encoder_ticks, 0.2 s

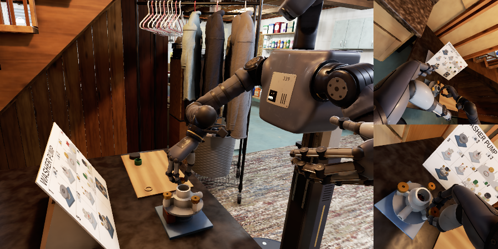R joints 52 16 -72 105 24 -84 58, 493 51 883, 0 0 -100, 94 33 0, 16, tips 16 30 124, 24 61 126, 7 63 125, -11 43 56, -22 42 51. L joints -11 40 63 116 -72 94 -112, 353 407 1144, 22 -97 -11, -88 -25 41, 96, tips 15 12 123, 21 -106 124, 4 -106 125, -13 -107 122, -28 -104 102. Torso joints 709. Base. Camera 696 717 1281, -29 -91 -29, -95 30 3
2641,2225,1225,3247,2321,1091,2710,16,16,30,124,24,61,126,7,63,125,-11,43,56,-22,42,51,1927,2503,2761,3370,1226,3115,773,96,15,12,123,21,-106,124,4,-106,125,-13,-107,122,-28,-104,102,709,0,0,2048

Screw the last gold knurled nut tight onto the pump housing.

2640,2225,1225,3257,2318,1083,2714,1,17,45,120,22,52,123,6,58,123,-11,44,55,-21,41,51,1927,2503,2761,3370,1226,3115,773,96,15,12,123,21,-106,124,4,-106,125,-13,-107,122,-28,-104,102,709,0,0,2048
